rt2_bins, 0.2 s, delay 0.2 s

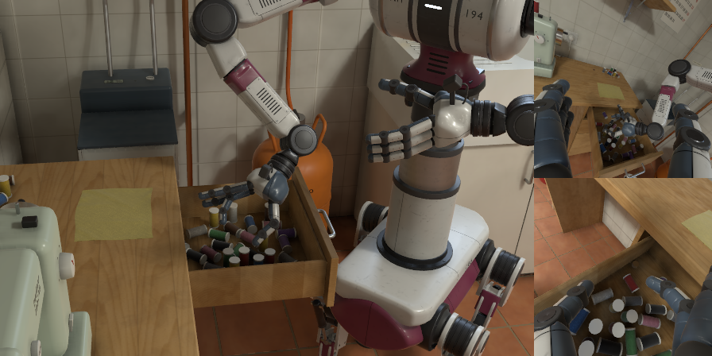R 480 -239 147, 79 -10 -60, 12 -94 32, 68, tips 0 -48 146, 23 103 129, 0 38 147, -23 98 133. L 471 51 496, 31 -94 -14, -86 -34 38, 126, tips 0 76 145, 23 -74 147, 0 -74 147, -23 -74 147. Camera 1453 472 984, -72 -48 -51, -57 82 3

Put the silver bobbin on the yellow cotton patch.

0 131 127 121 133 124 124 143 128 130 128 128 128 128 128 126 128 128 128 128 128 128 128 128 128 128 0 128 128 128 128 128 128 128 128 128 128 128 128
